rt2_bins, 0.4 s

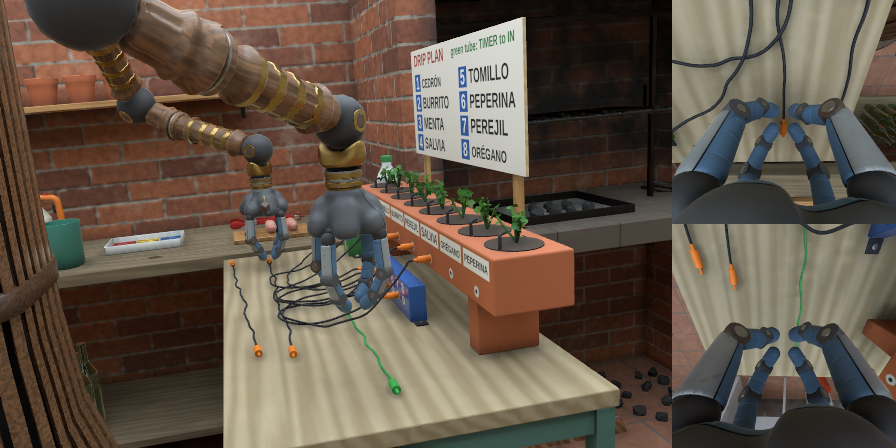R 566 -349 120, -1 0 -100, 73 -69 -1, 26, tips 0 -22 179, 23 0 179, 0 23 179, -23 0 179. L 466 353 43, -1 0 -100, -71 -70 0, 26, tips 0 23 179, 23 0 179, 0 -23 179, -23 0 179. Base. Camera 402 -1271 434, 15 97 -20, 98 -17 -9

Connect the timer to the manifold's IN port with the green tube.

0 147 106 80 128 129 129 221 128 128 128 128 128 128 128 128 128 128 128 128 128 128 128 128 128 128 221 128 128 128 128 128 128 128 128 128 128 128 128 128 128 128
